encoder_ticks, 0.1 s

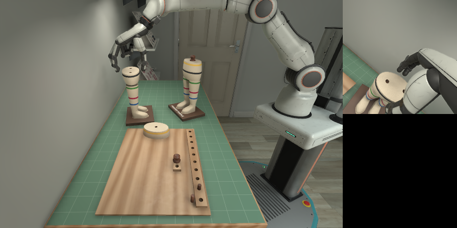R joints 32 38 55 0 58 -41, 764 -367 271, 4 -1 -100, 97 -23 4, 97, tips 22 7 177, 34 125 178, 9 125 178, -14 58 86, -31 57 78. Torso joints 531. Base. Camera 910 464 492, -34 -80 -50, -92 39 1
2417,2482,2678,2049,2713,1583,97,22,7,177,34,125,178,9,125,178,-14,58,86,-31,57,78,531,0,0,2048

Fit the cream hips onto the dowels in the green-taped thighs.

2417,2487,2637,2026,2758,1582,97,21,7,177,34,125,178,9,125,178,-13,55,91,-30,56,84,531,0,0,2048
